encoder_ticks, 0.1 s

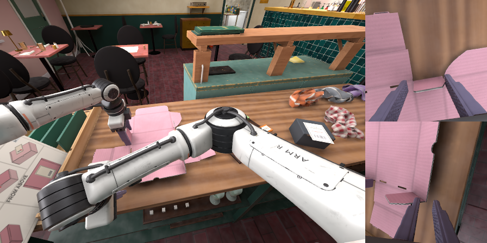R joints 78 -13 -95 96 52 -97 18, 378 138 59, 46 1 -89, -89 0 -46, 26. L joints 87 19 -98 60 86 -75 -47, 621 139 44, 15 0 -99, 99 0 15, 74. Torso joints 340. Base. Head -12 42. Camera 151 -18 516, 73 -16 -67, -21 -98 0
2935,1903,962,3137,2641,947,2249,26,3036,2261,938,2735,3024,1196,1516,74,340,0,0,2048,1911,2527

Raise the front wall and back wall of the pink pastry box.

2952,1891,913,3148,2561,939,2286,26,3036,2263,937,2739,3026,1193,1518,74,340,0,0,2048,1911,2527
